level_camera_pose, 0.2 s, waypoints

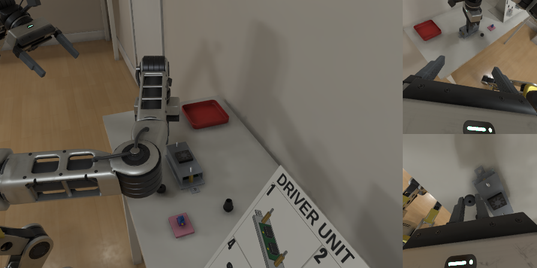R -100 569 745, 0 100 0, 100 0 2, 24. L -373 401 857, 70 63 -33, -46 5 -88, 110. Camera 1450, 1 59 81, 100 -2 0
R475642436500600500600500502024 L407600464570563467454505412110

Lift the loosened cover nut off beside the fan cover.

R469649434500600500599500488000
